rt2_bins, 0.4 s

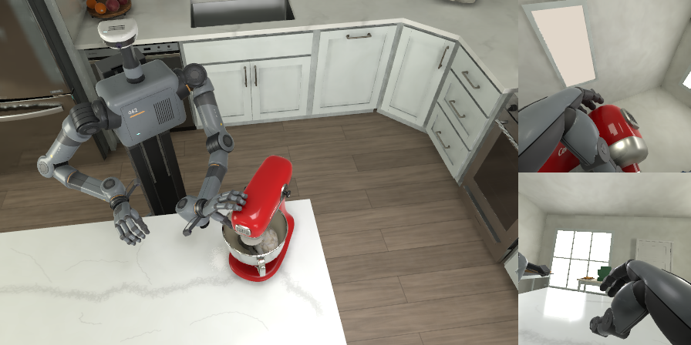R 501 -250 1091, 78 24 -57, 61 -47 64, 46, tips 16 15 124, 26 78 125, 6 78 124, -15 78 121. L 709 22 1205, 83 54 -14, -10 -10 -99, 96, tips 17 19 118, 30 -115 118, 6 -115 119, -19 -116 116. Base. Camera 1341 -316 2255, -54 36 -76, 57 82 -2

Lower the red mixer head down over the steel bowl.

0 128 128 128 128 128 128 132 128 128 128 128 128 128 128 128 128 128 128 128 129 127 121 136 132 129 0 127 130 128 128 128 128 128 128 128 128 128 128 128 128 128
